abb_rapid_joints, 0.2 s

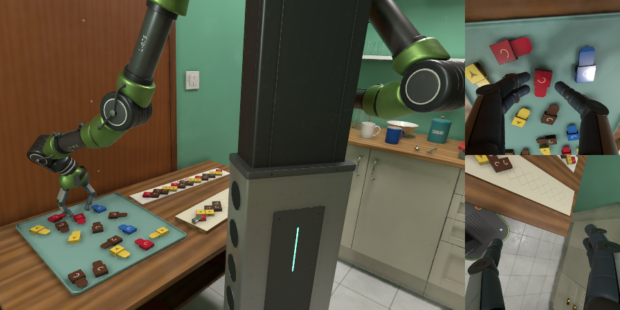R joints -8 -56 141 19 -85 30, 202 -178 244, 56 0 -83, 72 -49 48, 126, tips 0 -75 146, 12 74 147, -12 74 147. L joints 55 17 53 33 -93 54, 368 525 43, -1 0 -100, 40 -92 0, 39, tips 0 28 145, 12 -28 147, -12 -27 147. Torso joints 827. Base. Camera -675 320 570, 90 -30 -31, -30 -95 5
T_ROB_R: MoveAbsJ [-8.0,-55.9,141.4,18.8,-85.2,30.2], vmax, fine, tool0;
T_ROB_R: g_MoveTo 126.1;
T_ROB_R: Set_thumb [0.0,-74.9,145.6];
T_ROB_R: Set_index [11.5,73.7,146.7];
T_ROB_R: Set_middle [-11.5,73.7,146.7];
T_ROB_L: MoveAbsJ [54.7,16.9,52.7,33.2,-92.7,53.6], vmax, fine, tool0;
T_ROB_L: g_MoveTo 38.7;
T_ROB_L: Set_thumb [0.0,28.5,145.5];
T_ROB_L: Set_index [11.5,-27.5,146.9];
T_ROB_L: Set_middle [-11.5,-27.2,146.9];
Set_torso [827.4];
Set_base [0.0,0.0,0.0];

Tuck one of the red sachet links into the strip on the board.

T_ROB_R: MoveAbsJ [-8.1,-55.9,141.4,18.8,-85.1,30.3], vmax, fine, tool0;
T_ROB_R: Set_index [11.5,73.6,146.8];
T_ROB_R: Set_middle [-11.5,73.6,146.8];
T_ROB_L: MoveAbsJ [54.2,17.6,50.7,32.1,-92.5,50.7], vmax, fine, tool0;
T_ROB_L: g_MoveTo 38.9;
T_ROB_L: Set_thumb [0.0,28.1,145.5];
T_ROB_L: Set_index [11.5,-27.3,146.8];
T_ROB_L: Set_middle [-11.5,-27.0,146.9];
Set_base [-0.2,-0.2,0.0];
